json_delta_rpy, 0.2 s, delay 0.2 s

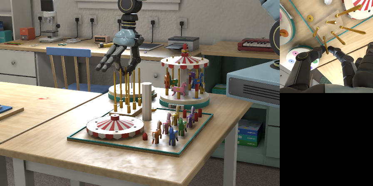R 724 172 179, 1 10 -100, 17 98 10, 4, tips 0 -14 177, 30 125 157, 0 14 179, -30 119 162. Base. Camera -646 1410 575, 70 -67 -26, -70 -72 -1

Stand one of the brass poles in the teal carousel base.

{"arm": {"position": {"x": 9.9, "y": -0.3, "z": 16.6}, "grip": 0.00, "thumb": {"thumb_x": 0.0, "thumb_y": 3.3, "thumb_z": -1.1}, "index": {"index_x": 0.0, "index_y": -3.8, "index_z": 2.9}, "middle": {"middle_x": 0.0, "middle_y": -3.1, "middle_z": -1.9}, "ring": {"ring_x": 0.0, "ring_y": -6.7, "ring_z": 5.1}}}
